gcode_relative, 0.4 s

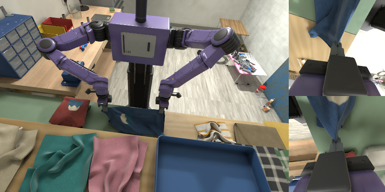R 392 -163 904, 6 1 -100, 99 10 6, 4. L 355 186 904, 6 0 -100, -99 -10 -6, 4. Base. Camera 913 91 1686, -65 -2 -76, -11 99 6

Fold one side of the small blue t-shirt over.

T1 G91 G1 X18.6 Y-4.3 Z62.5 A-0.1 B-3.2 C-1.4 S0.0
T2 G91 G1 X27.9 Y-3.2 Z62.7 A-0.2 B-3.5 C-1.2 S0.0
